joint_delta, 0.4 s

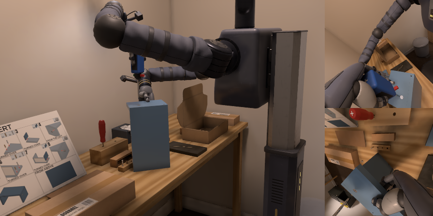R joints 69 15 -75 67 122 -87 82, 456 75 270, -79 61 1, 9 12 -99, 9, tips 17 35 123, 22 60 125, 5 58 125, -13 56 121, -27 56 109. L joints 116 52 -93 104 -49 74 145, 446 144 462, -2 1 -100, -5 100 1, 36, tips 16 -20 124, 24 -70 125, 7 -70 125, -10 -43 56, -22 -42 51. Torso joints 745. Base. Camera -384 1145 569, 56 -79 -23, -82 -57 -4

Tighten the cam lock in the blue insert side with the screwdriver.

R501499497501498500505491t505538479i499484494m500487493r501494497l500500500 L481491490490495499494486t504461485i497520494m499519492r500501500l500500500 B500500500
